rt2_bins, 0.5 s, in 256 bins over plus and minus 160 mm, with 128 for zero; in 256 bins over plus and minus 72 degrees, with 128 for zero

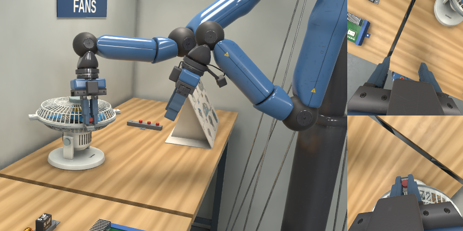R 656 -27 1034, -7 25 -97, 96 28 0, 14. L 447 122 1108, 36 -9 -93, -24 -97 0, 66. Base. Camera 691 1083 1376, -24 -93 -27, -97 23 8

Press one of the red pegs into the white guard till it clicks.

0 127 129 115 128 128 128 255 128 128 128 128 128 128 75 128 128 128
